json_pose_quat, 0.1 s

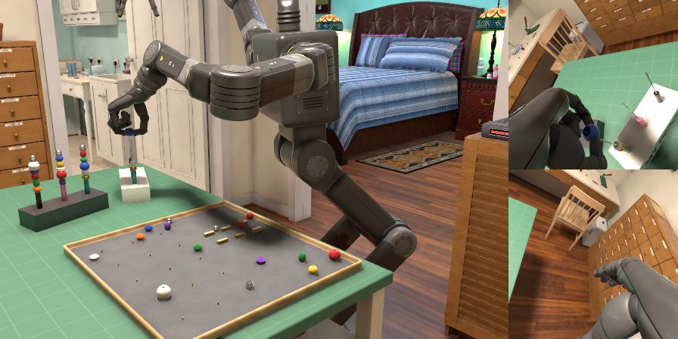R 417 -371 478, 0 0 -100, 100 0 0, 96, tips 15 -12 123, 21 106 124, 4 106 125, -13 107 122, -28 104 102. L 479 109 163, 0 0 -100, -92 38 0, 7, tips 18 -31 106, 18 -62 108, 7 -45 63, -10 -43 56, -22 -42 51. Base. Camera 479 1350 423, -24 -93 -28, -97 26 -1
{"right": {"position": [0.417, -0.371, 0.478], "rotation": [0.000, 0.707, 0.707, 0.002], "gripper": 0.096, "thumb": [0.015, -0.012, 0.123], "index": [0.021, 0.106, 0.124], "middle": [0.004, 0.106, 0.125], "ring": [-0.013, 0.107, 0.122], "little": [-0.028, 0.104, 0.102]}, "left": {"position": [0.479, 0.109, 0.163], "rotation": [0.002, -0.555, 0.832, 0.000], "gripper": 0.007, "thumb": [0.018, -0.031, 0.106], "index": [0.018, -0.062, 0.108], "middle": [0.007, -0.045, 0.063], "ring": [-0.010, -0.043, 0.056], "little": [-0.022, -0.042, 0.051]}, "base": [0.000, 0.000, 0.000]}

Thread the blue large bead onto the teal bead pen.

{"right": {"position": [0.417, -0.370, 0.478], "rotation": [0.001, 0.707, 0.707, 0.002]}, "left": {"position": [0.478, 0.110, 0.163], "gripper": 0.000, "thumb": [0.017, -0.033, 0.105], "index": [0.019, -0.057, 0.106], "little": [-0.021, -0.042, 0.051]}}
